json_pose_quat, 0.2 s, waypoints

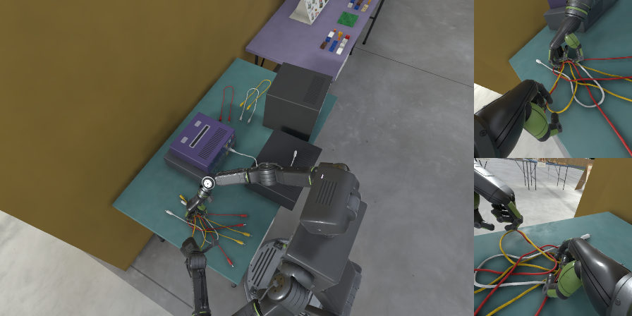R 539 71 -1, -35 32 -88, 68 73 0, 19, tips 17 23 106, 17 70 108, 7 43 73, -10 40 65, -21 39 59. L 451 195 30, -8 -12 -99, -94 33 4, 11, tips 18 -29 107, 17 -65 108, 6 -44 74, -10 -40 66, -22 -39 59. Base. Camera 126 371 1391, 26 -44 -86, -86 -51 0
{"right": {"position": [0.539, 0.071, -0.001], "rotation": [0.227, -0.355, -0.902, -0.088], "gripper": 0.019, "thumb": [0.017, 0.023, 0.106], "index": [0.017, 0.070, 0.108], "middle": [0.007, 0.043, 0.073], "ring": [-0.010, 0.040, 0.065], "little": [-0.021, 0.039, 0.059]}, "left": {"position": [0.451, 0.195, 0.030], "rotation": [0.068, 0.579, -0.812, 0.026], "gripper": 0.011, "thumb": [0.018, -0.029, 0.107], "index": [0.017, -0.065, 0.108], "middle": [0.006, -0.044, 0.074], "ring": [-0.010, -0.040, 0.066], "little": [-0.022, -0.039, 0.059]}, "base": [0.000, 0.000, 0.000]}

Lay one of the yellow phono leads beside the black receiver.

{"right": {"position": [0.538, 0.070, -0.002], "rotation": [0.227, -0.355, -0.902, -0.089], "gripper": 0.018, "thumb": [0.017, 0.022, 0.106], "index": [0.017, 0.069, 0.107], "middle": [0.007, 0.043, 0.072], "little": [-0.021, 0.040, 0.058]}, "left": {"position": [0.445, 0.182, 0.023], "rotation": [0.068, 0.579, -0.812, 0.027], "index": [0.018, -0.065, 0.108], "little": [-0.021, -0.039, 0.059]}, "base": [0.000, 0.000, 0.001]}
